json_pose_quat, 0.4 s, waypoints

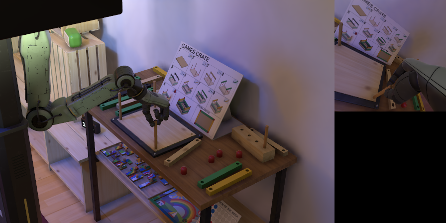R 440 -151 144, 1 -1 -100, 96 -27 1, 0, tips 18 42 148, 22 68 150, 8 54 84, -13 50 74. Base. Camera -605 -1615 1289, 51 68 -52, 80 -60 0
{"arm": {"position": [0.440, -0.151, 0.144], "rotation": [0.006, 0.798, 0.602, 0.000], "gripper": 0.000, "thumb": [0.018, 0.042, 0.148], "index": [0.022, 0.068, 0.150], "middle": [0.008, 0.054, 0.084], "ring": [-0.013, 0.050, 0.074]}, "base": [0.000, 0.000, 0.000]}

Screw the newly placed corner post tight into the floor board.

{"arm": {"position": [0.440, -0.150, 0.144], "gripper": 0.007, "thumb": [0.017, 0.038, 0.148], "index": [0.024, 0.073, 0.150], "ring": [-0.014, 0.049, 0.074]}}
